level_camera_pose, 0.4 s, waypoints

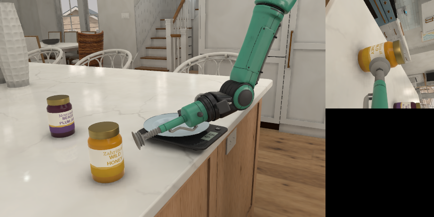R -68 257 584, -89 26 -37, -33 -93 14, 40. Camera 1247, -1 30 95, 100 3 0
R483564396411526463467407514040

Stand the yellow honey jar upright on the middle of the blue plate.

R476566393411526463466407514000
